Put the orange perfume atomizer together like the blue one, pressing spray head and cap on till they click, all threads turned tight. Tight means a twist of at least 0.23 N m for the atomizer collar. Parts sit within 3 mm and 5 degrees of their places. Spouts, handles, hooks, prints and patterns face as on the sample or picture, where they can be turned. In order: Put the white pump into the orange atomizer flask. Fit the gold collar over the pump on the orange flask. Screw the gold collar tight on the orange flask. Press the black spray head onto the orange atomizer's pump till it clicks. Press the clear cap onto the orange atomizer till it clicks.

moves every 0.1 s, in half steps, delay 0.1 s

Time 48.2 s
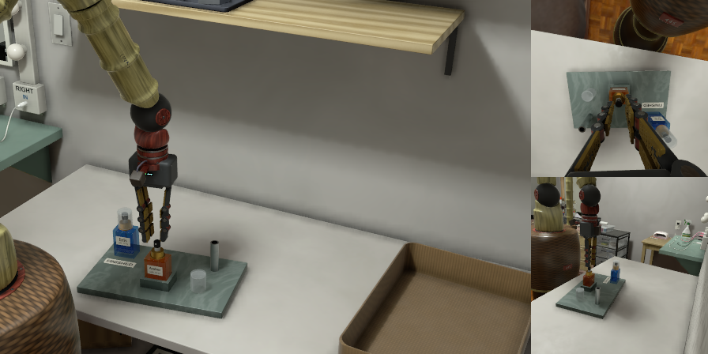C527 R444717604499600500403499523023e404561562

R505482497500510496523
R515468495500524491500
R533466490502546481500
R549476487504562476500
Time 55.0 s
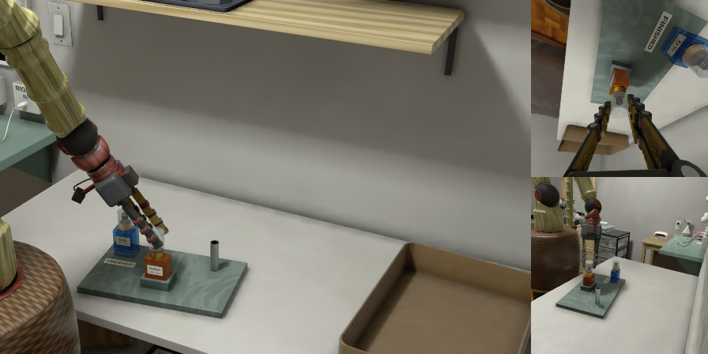C527 R444720604553585504492500600032e381575548

R500510496500506500500
R499504498500512500500
R500502500500524500500
R500500500500532500500
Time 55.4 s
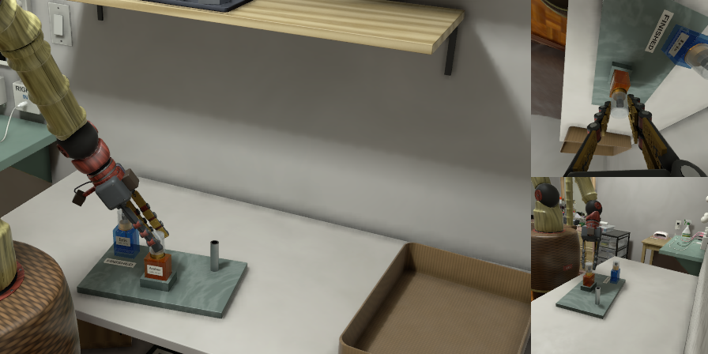C527 R444722604553585502496500600032e382577550

R501502497500538500500
R501504497500536500500
R498504496500524500500
hold
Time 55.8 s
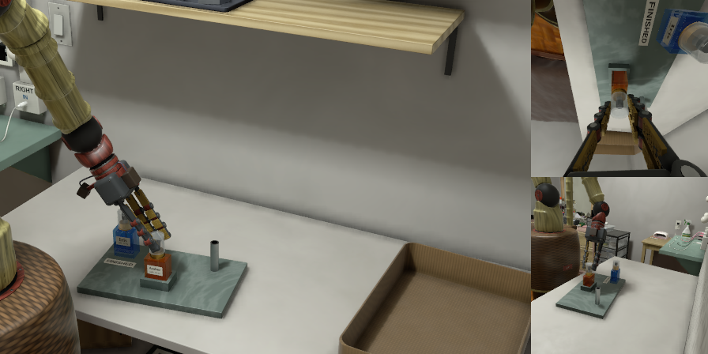C527 R444722604552585489521501598032e384578557

hold
hold
hold
R502498499
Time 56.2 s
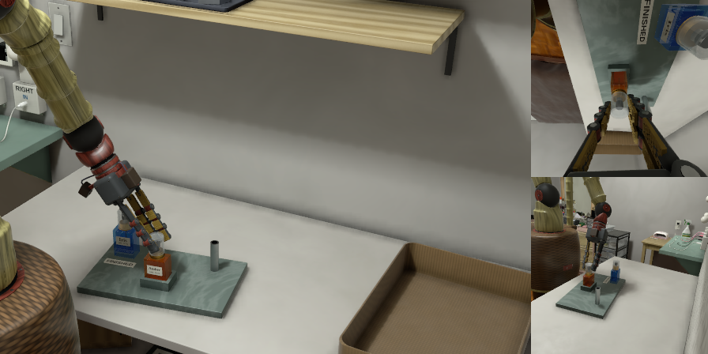C527 R444723604552585487524500597032e384578558

hold
hold
R501502497
R500506496
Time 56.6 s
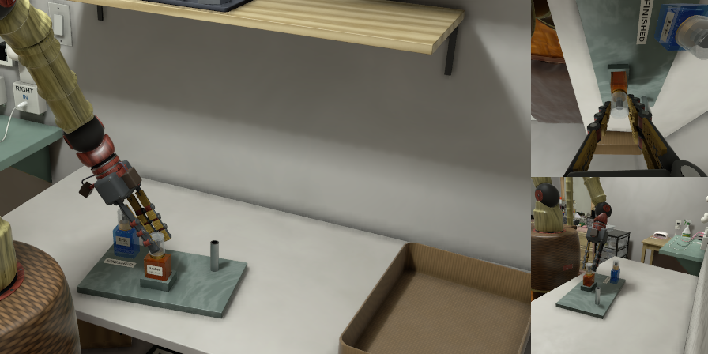C527 R444723604552585487524501597032e385578558

R498510496
R499512498
R496516497
R496522497
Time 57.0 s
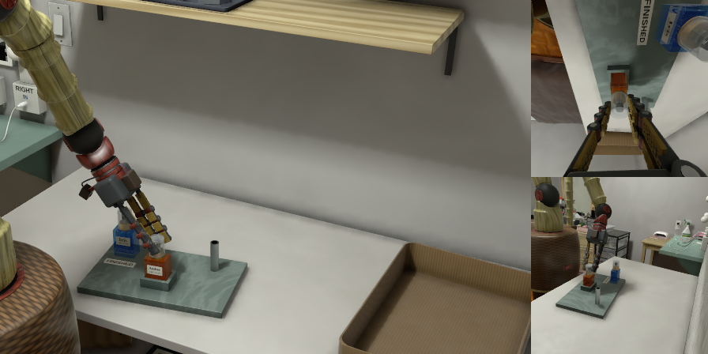C527 R444724604552584487524500597032e385579559

R496528497
R496532497500500504500
R496534497
hold
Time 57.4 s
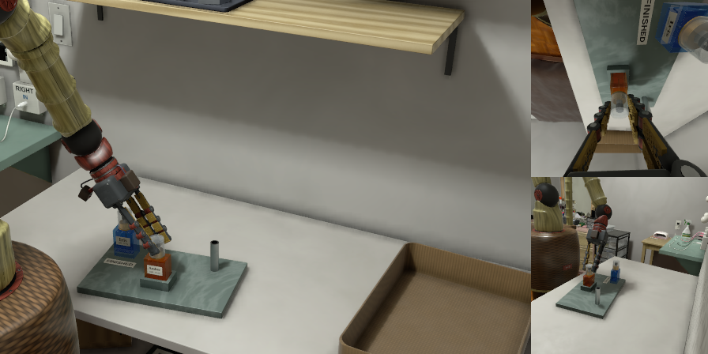C527 R444724604553584486525500597032e385580560

hold
R498516496500512504500
R500502496500522504500
R501494497500518504500
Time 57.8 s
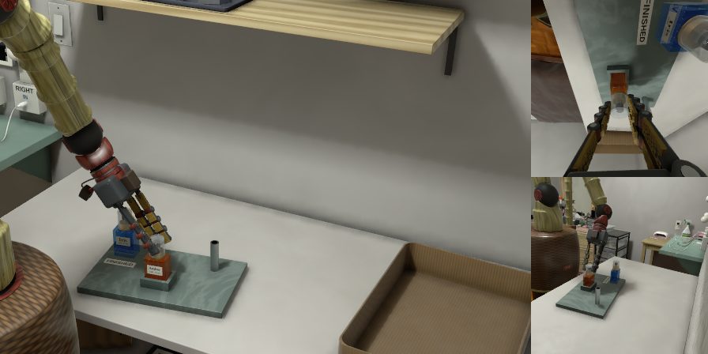C527 R444724604552584485527500596032e385580561

R500488496
hold
hold
R498494496
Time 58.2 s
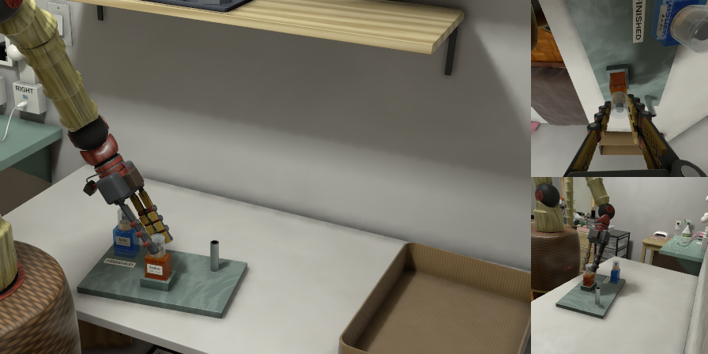C527 R444724604550585481534501594032e386580561

hold
hold
R498500496
R498504496500502500513
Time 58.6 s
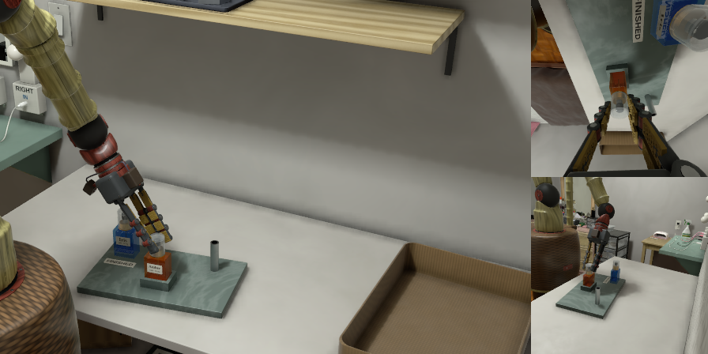C527 R444723604550585481534501594032e386579561

R498504496
hold
hold
R501498497
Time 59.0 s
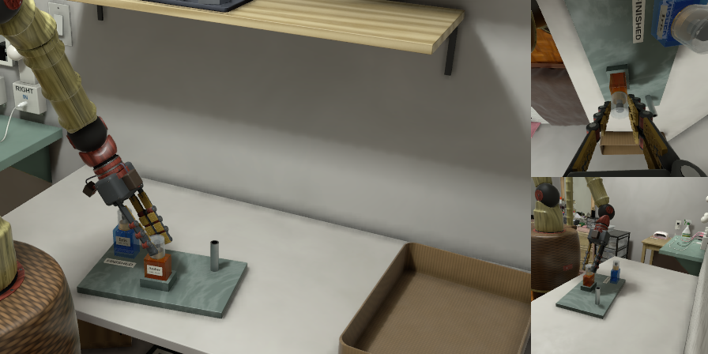C527 R444724604550584481535500594037e386580562

hold
hold
hold
R499480498501500502540
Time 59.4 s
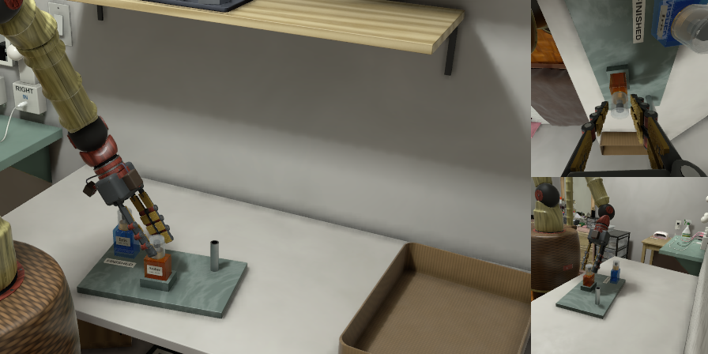C527 R444724604550585481535501594045e386580562

R499460498
R497434499
R493422499
R490414503
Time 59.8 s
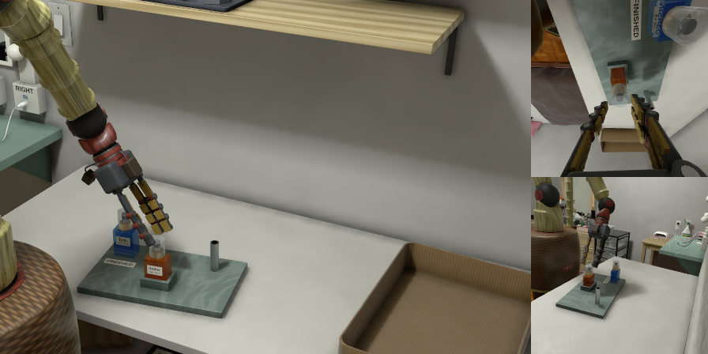C527 R443715604549585481535500594051e384576558

R489418501
R494434501
R497454499
R499478498
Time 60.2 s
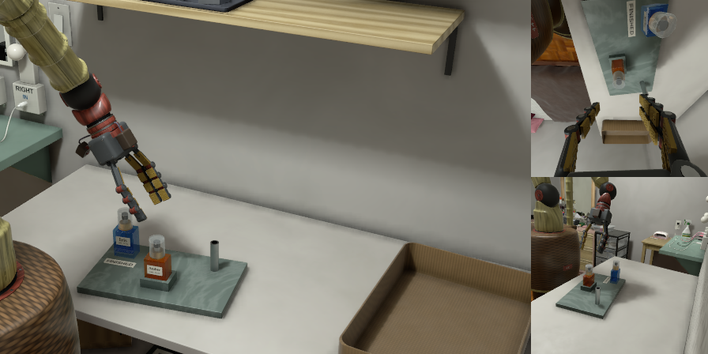C527 R441700605549585482534500594084e380568549

R501490497
hold
hold
hold
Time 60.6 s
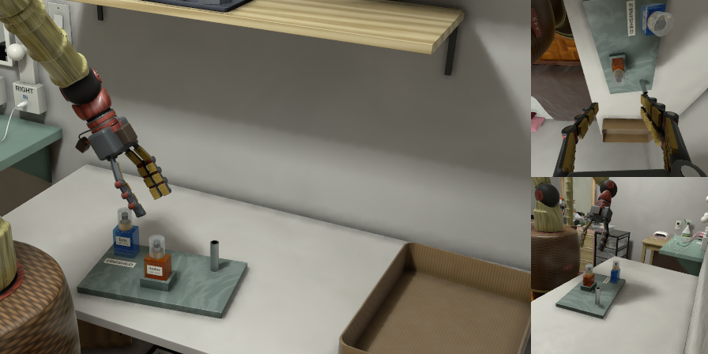C527 R441699605549585481535501594085e379567548

hold
hold
hold
hold
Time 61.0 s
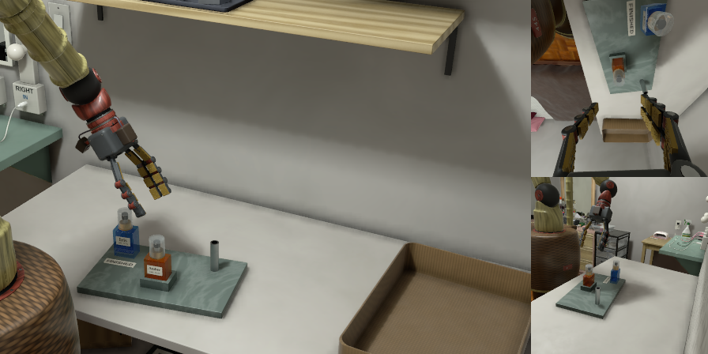C527 R441699605549585481535501594085e380567548

hold
hold
hold
hold
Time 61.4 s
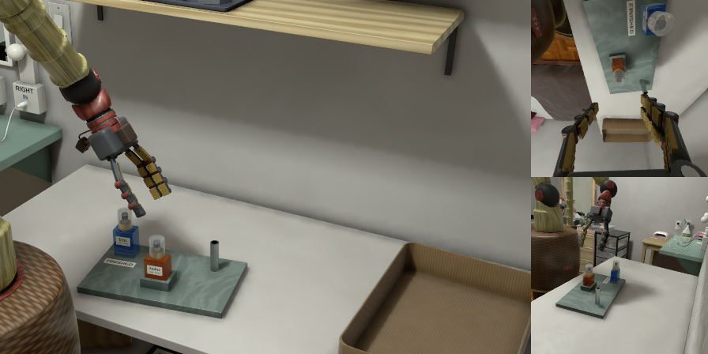C527 R441699605549585481535501594085e380567548

done
